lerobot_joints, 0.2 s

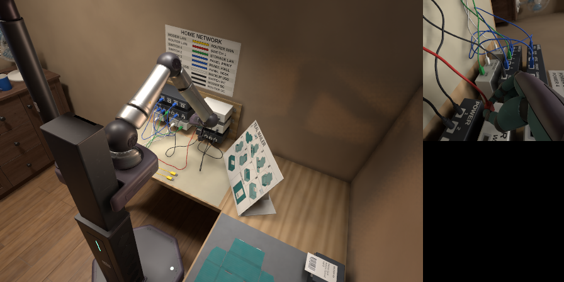R joints -1 64 -27 93 -77 -69 -18, 618 -29 142, 66 6 -75, -6 100 3, 3, tips 18 34 124, 17 58 125, 6 45 63, -10 43 56, -22 42 51. Torso joints 782. Base. Camera -408 -537 997, 71 29 -64, 44 -89 9
{"j1.pos": -0.6, "j2.pos": 63.7, "j3.pos": -27.0, "j4.pos": 92.9, "j5.pos": -77.2, "j6.pos": -68.9, "j7.pos": -17.9, "grip.pos": 3, "thumb_x.pos": 17.8, "thumb_y.pos": 33.8, "thumb_z.pos": 124.0, "index_x.pos": 17.2, "index_y.pos": 58.4, "index_z.pos": 125.2, "middle_x.pos": 6.5, "middle_y.pos": 44.6, "middle_z.pos": 63.2, "ring_x.pos": -10.0, "ring_y.pos": 43.2, "ring_z.pos": 55.8, "little_x.pos": -21.9, "little_y.pos": 41.7, "little_z.pos": 51.2, "t1.pos": 782.3, "forward.pos": 0.0, "left.pos": 0.0, "turn_left.pos": 0.0}

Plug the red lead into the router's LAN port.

{"j1.pos": -0.3, "j2.pos": 64.3, "j3.pos": -26.8, "j4.pos": 91.6, "j5.pos": -77.2, "j6.pos": -69.0, "j7.pos": -17.5, "grip.pos": 0, "thumb_x.pos": 19.7, "thumb_y.pos": 59.7, "thumb_z.pos": 113.1, "index_x.pos": 20.3, "index_y.pos": 33.5, "index_z.pos": 113.3, "middle_x.pos": 6.4, "middle_y.pos": 44.7, "middle_z.pos": 63.8, "ring_x.pos": -10.1, "ring_y.pos": 43.5, "ring_z.pos": 55.4, "little_x.pos": -21.4, "little_y.pos": 41.3, "little_z.pos": 51.9, "t1.pos": 782.3, "forward.pos": 0.0, "left.pos": 0.2, "turn_left.pos": 0.0}
